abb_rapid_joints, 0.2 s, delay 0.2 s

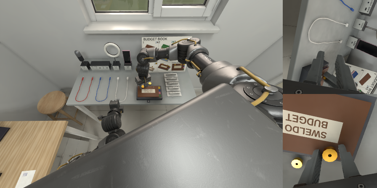R joints 70 32 -95 85 -73 -15 143, 519 -256 58, 0 0 -100, 4 100 0, 31. L joints 15 7 -78 114 71 -59 -105, 438 -24 130, 75 -31 -58, 55 -19 82, 21. Torso joints 769. Base. Camera 110 -31 729, 45 -23 -86, -46 -89 0
T_ROB_R: MoveAbsJ [70.0,31.9,-94.9,84.6,-72.6,-15.3,143.1], vmax, fine, tool0;
T_ROB_R: g_MoveTo 31.4;
T_ROB_L: MoveAbsJ [15.2,6.8,-78.0,114.2,70.6,-59.3,-104.6], vmax, fine, tool0;
T_ROB_L: g_MoveTo 21.3;
Set_torso [769.1];
Set_base [0.0,0.0,0.0];

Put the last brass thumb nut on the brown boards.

T_ROB_R: MoveAbsJ [74.3,31.3,-103.3,85.6,-67.5,-11.6,93.3], vmax, fine, tool0;
T_ROB_L: MoveAbsJ [15.2,6.8,-78.0,114.2,70.7,-59.3,-104.7], vmax, fine, tool0;
